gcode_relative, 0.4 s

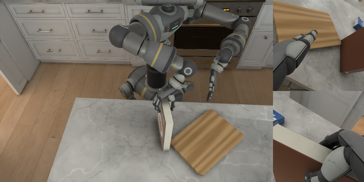R 533 -427 235, 31 -21 -93, -56 -83 0, 45, tips 13 11 104, 17 68 105, 3 70 105, -11 72 102, -23 72 92. L 508 -151 153, -46 -82 -34, -83 27 48, 23, tips 47 -87 63, 23 -120 81, 4 -126 90, -15 -121 82, -34 -103 72. Camera 892 -830 1020, -52 37 -77, 64 77 -6

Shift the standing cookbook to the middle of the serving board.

T1 G91 G1 X0.0 Y-0.1 Z-4.5 A0.0 B0.0 C0.0 S32.0
T1 M100 (thumb) 0.0 3.7 0.0
T1 M100 (index) 0.0 -6.3 0.0
T1 M100 (middle) 0.0 -6.3 0.1
T1 M100 (ring) 0.0 -6.3 0.0
T1 M100 (little) -0.1 1.0 0.0
T2 G91 G1 X-0.5 Y76.1 Z5.0 A4.7 B-4.6 C-0.3 S23.2
